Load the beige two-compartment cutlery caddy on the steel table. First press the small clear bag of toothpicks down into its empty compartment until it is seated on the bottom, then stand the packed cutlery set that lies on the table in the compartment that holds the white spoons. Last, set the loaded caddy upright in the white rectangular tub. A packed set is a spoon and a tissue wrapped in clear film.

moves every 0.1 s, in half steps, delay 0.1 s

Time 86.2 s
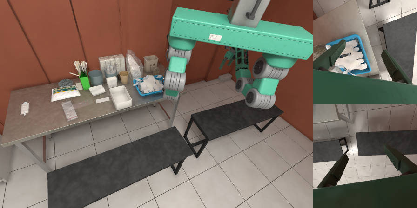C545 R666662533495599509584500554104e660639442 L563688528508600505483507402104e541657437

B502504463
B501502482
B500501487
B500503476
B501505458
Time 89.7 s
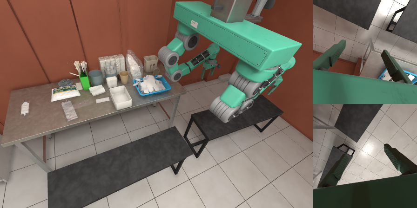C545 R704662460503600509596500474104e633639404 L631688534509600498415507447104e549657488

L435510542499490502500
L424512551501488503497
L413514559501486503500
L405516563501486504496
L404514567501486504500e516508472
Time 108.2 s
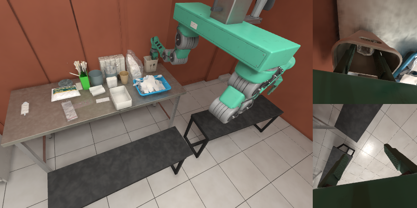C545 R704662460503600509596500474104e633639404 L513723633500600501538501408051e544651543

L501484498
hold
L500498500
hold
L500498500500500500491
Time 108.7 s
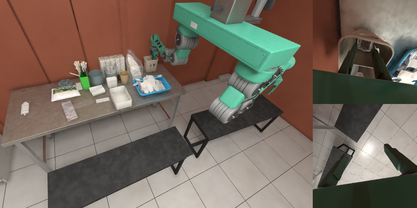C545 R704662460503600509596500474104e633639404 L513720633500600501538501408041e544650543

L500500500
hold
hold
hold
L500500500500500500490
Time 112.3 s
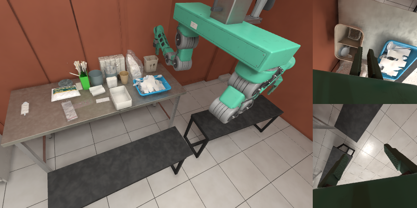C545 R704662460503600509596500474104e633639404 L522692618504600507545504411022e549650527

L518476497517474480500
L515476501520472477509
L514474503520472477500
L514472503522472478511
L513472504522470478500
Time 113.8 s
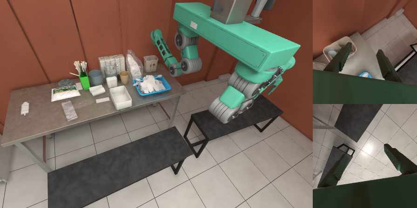C545 R704662460503600509596500474104e633639404 L531673619525572565593501463071e558656499

L499494502
hold
Le492528512
hold
hold
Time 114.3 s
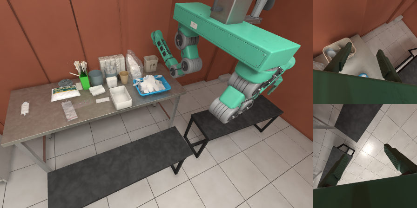C545 R704662460503600509596500474104e633639404 L531672620524570567594500466071e558658499

hold
Le496508505 B497500502
B487501510
B471502522
B456502533
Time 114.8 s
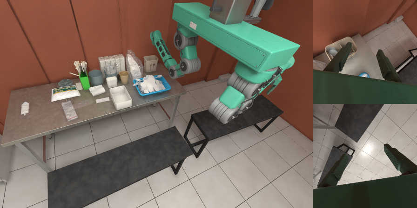C545 R700662461503599510597499476104e629639403 L522672616523570567595500468071e552658496

B448502538
B449502537
B458502531
B474502519
B488502509
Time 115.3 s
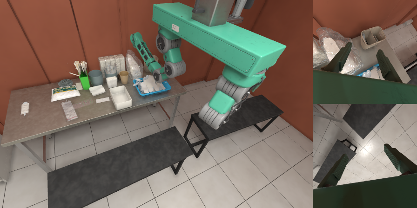C545 R675663463501600509599500488104e613639398 L480672596515571569598500479071e525658481

B488503510
B474505521
L493500496 B458508532
B449510539
B449510538
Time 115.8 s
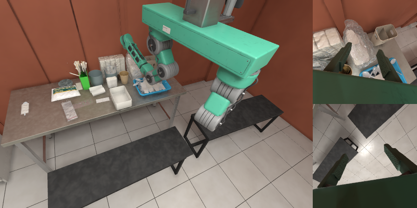C545 R658662466500600510600500496104e602639395 L453672582509571570599500488071e507658471

Le496506505 B458508532
B472506521
B488503510
B488504510
B476509520
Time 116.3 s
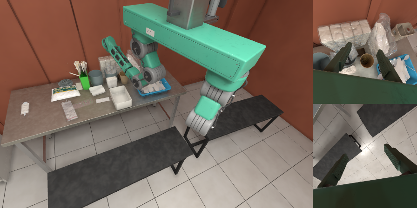C545 R643662468500600510600499504104e591640392 L430672568504570571600500495071e491659461

B460514532
B451517539
B451516538
B459514532
B475509520
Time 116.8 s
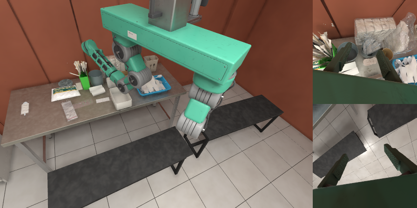C545 R614662468499600509599500516104e573639388 L390672542495571571600500507071e465659444

B488505510
B488506511
B477513521
B462520533
B454524539
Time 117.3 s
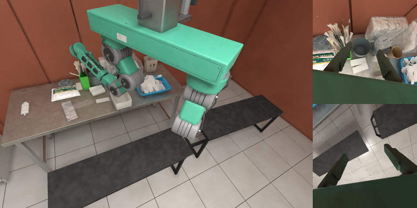C545 R599662470498600510597500522104e563639387 L371672529490570570599500514071e452659435

B454524539
B464520531
B478512519
B490506509
B489508511
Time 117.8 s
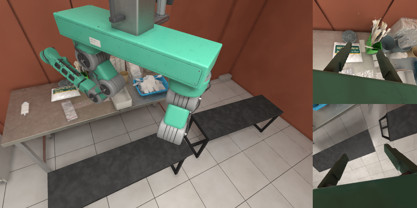C545 R575662470497600509595500532104e548639384 L342672506484570569597500523071e432659421

B477517522
B465526533
B458531539
B459530537
B467524531
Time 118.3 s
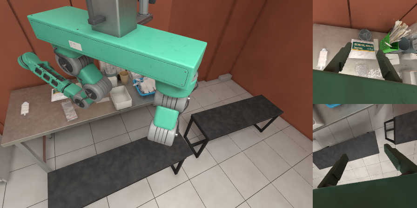C545 R548662470496600509591500542104e530639381 L312672481476570567594500534071e411659406

B480514518
B491507509
B490510511
B480520522
B468531533
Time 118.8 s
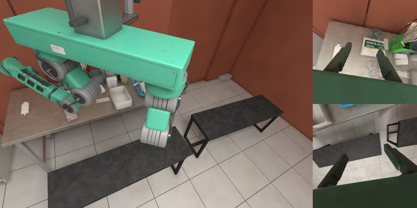C545 R534662470496600509588499547104e519639379 L298673466472570565592499540071e399659396

B463536538
B464535537
B471528530
B484516517
hold
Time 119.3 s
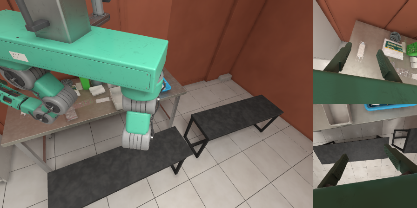C545 R501663465495600508582500557104e499639375 L267671435465570562587500550071e378659379

hold
hold
hold
hold
hold
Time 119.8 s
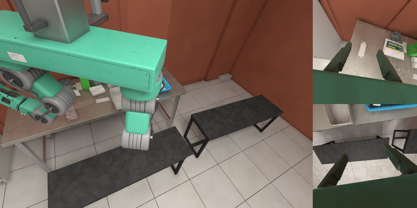C545 R502662466495600508582500557104e500639376 L268672436465570562587500550071e378659379

hold
hold
L499520502
L500546506
L501578511500502500500
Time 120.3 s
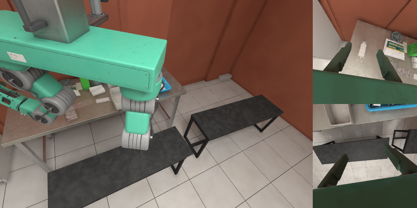C545 R502662466495600508582500557104e499639376 L268676436465570562587500550071e379659379

L499594515
L499604516500502500500
L501610517500502500500
L501612515500502500500
L499616515500502500500
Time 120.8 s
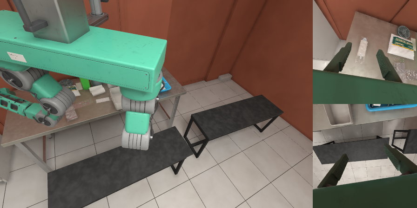C545 R502662466495600508582500557104e499639376 L268701440466571562588500548071e381664379

L499616516500502500500
L499610516499502502500
L499604515499502502500
L499596510
L500588506
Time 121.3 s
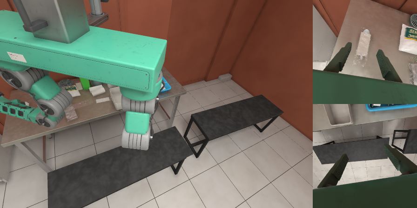C545 R502662466495600508582500557104e500639376 L268728444468571563589500546071e379667380

L501576504500500500500
L501560503
L499540502
L498522499
hold
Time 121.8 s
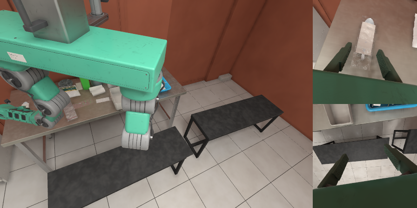C545 R502662466495600508582500557104e499639376 L268741445468571563589500546071e376669380

hold
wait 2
L500504500
L500508500
L500512500
L498512499
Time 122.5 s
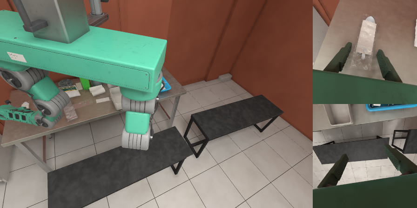C545 R502662466495600508582500557104e499639376 L268743444468571563589500546071e375669381

L500512500
L500512500
L502512501
L500510500
L500500500
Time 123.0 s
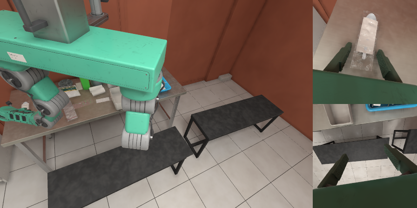C545 R502662466495600508582500557104e500639376 L268745444467571563589500546071e375669381

hold
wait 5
L500504500
L500506500500500500460
L500508500500500500490
L500508500500500500490
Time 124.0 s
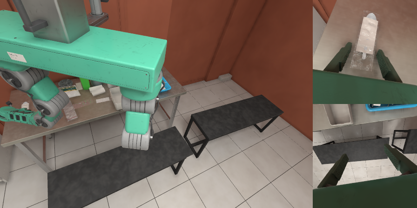C545 R502662466495600508582500557104e500639376 L268745444467571563589500546071e375669381

L500508500500500500490
hold
hold
L504506501498502499460
L503504503500502500490
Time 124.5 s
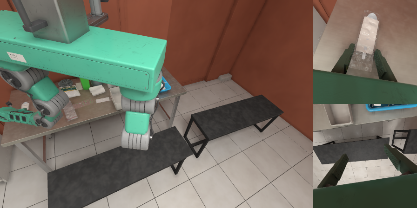C545 R502662466495600508582500557104e499640376 L268746444467571563589500546046e375670381

L499502502500500500490
L497500501500500500490
L498498499500500500490
L500498500500500500490
L500498500500500500490
